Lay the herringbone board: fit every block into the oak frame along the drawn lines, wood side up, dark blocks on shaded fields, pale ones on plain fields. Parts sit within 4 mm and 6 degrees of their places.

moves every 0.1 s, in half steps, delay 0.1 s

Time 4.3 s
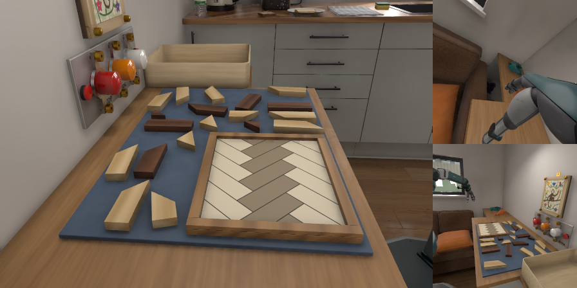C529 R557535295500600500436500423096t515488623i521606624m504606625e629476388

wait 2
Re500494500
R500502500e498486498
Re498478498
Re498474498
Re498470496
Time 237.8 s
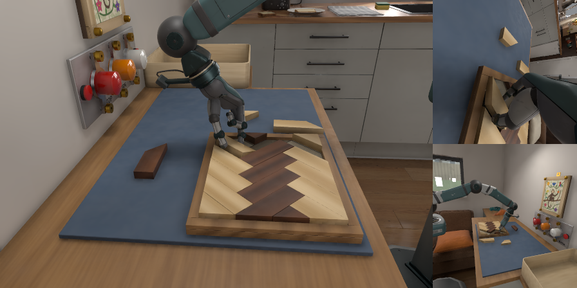C529 R505584407514585450573525563022t515520624i515570625m507544565e559492410

R500496500t500503500i500497500
R500494500t500499500i500499500
R500494500t500498500i500502500
Rt500496500i500504500
R500498500t500492500i500511500m500500502
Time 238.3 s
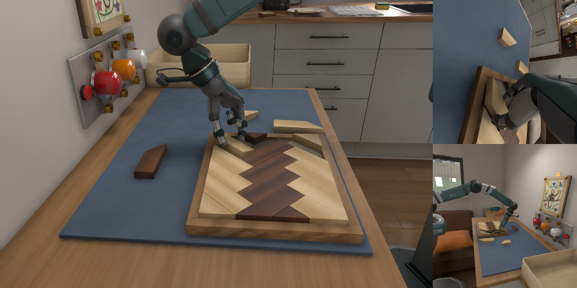C529 R505583407514585450573525563025t515518624i515573626m507544565e560492410

Rt500495500i500509500m500500505
Rm500500506
Rm500500506
Rm500500504
Rm500500503
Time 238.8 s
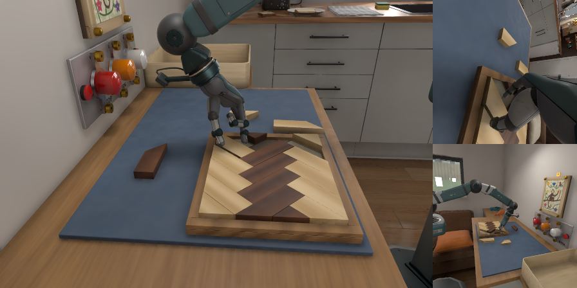C529 R505583407514585450573525563035t515513624i515581626m506543573e560492410

hold
hold
R498504492
R495508486500498500500
R493508484500496500500i500499500
R492502488
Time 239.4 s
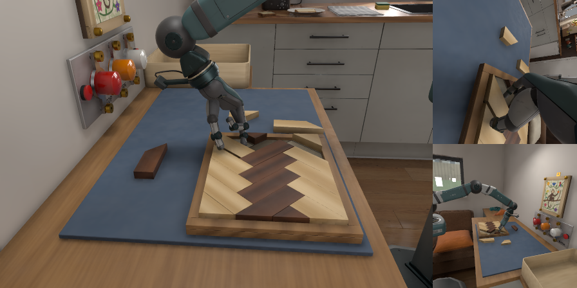C529 R504584405515585450572525564035t515513624i515581626m506543574e559493409

R492500494
R494500496
hold
R500498500
R502494502
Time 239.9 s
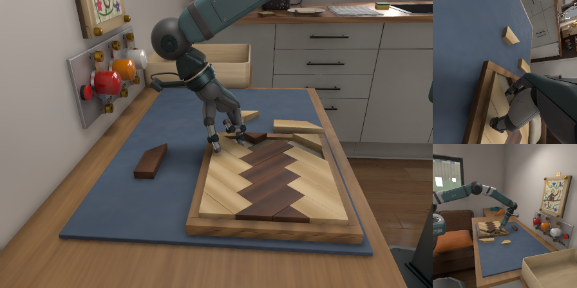C529 R503584404515585450572525565034t515513624i515581626m506543574e558495408

R504488502
R502478502
R500472502
R500480500
hold
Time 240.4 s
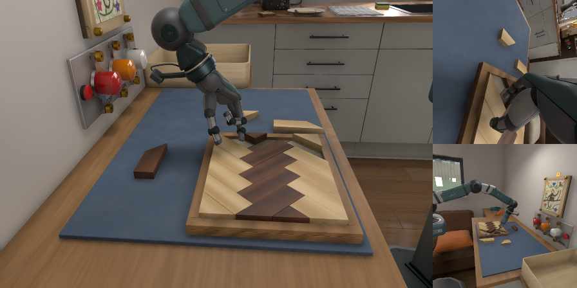C529 R503579404515585450572525565034t515513624i515581626m506543574e560492408

hold
hold
R504488506494494504500t500497500i500503500
R513476513488486510500
R525468525481472519500
R535468533473458527500
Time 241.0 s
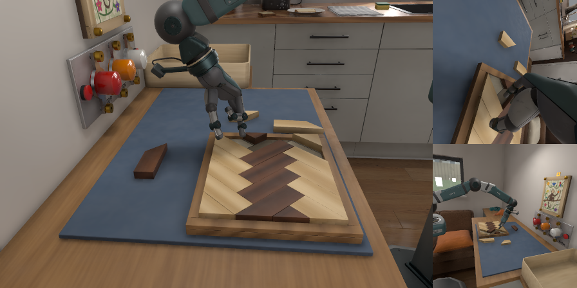C529 R505576406514583446566533568038t515511624i515583626m506543574e564483410

R540474536473450531500
R542480536475448531500
R542488536479444533500
R539494534485442533500
R539498532489442532500
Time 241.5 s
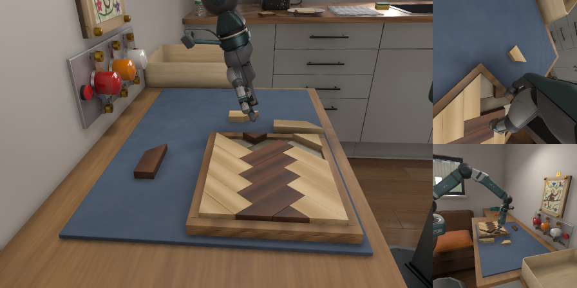C529 R516570416520575437515561578038t515510624i515583626m506543574e580464416

R539500532493442530500
R539502532497440530500
R539504530503440530500
R539506530507440530500
R539508530511440528500
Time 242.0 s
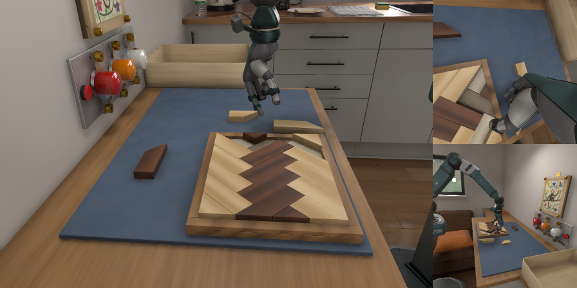C529 R528571426531582452451557566038t515510624i515584626m506543574e594454418

R539510530515440525500
R537514526517444523500
R529520521515458515500
R519524513510474510500
R508516508504488504500
